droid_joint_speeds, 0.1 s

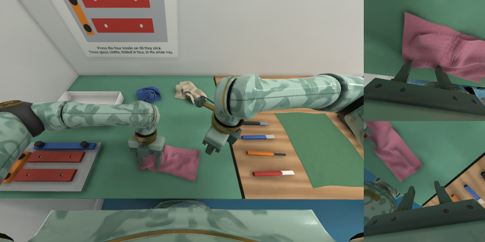R joints 92 34 -85 135 124 -116 84, 334 -103 922, 0 1 -100, 82 -57 -1, 50. L joints 80 35 -95 119 127 -108 112, 300 122 819, -42 5 -91, -13 -99 1, 59. Torso joints 268. Base. Head 0 55. Camera 168 0 1291, 57 0 -82, 0 -100 0

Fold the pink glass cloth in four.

[0.00, 0.00, 0.00, 0.00, 0.00, 0.00, 0.00, 0.55, -0.02, 0.03, -0.03, 0.10, -0.05, 0.04, 0.05, 0.47, 0.000, 0.000, 0.000, 0.00, 0.00, 0.00]
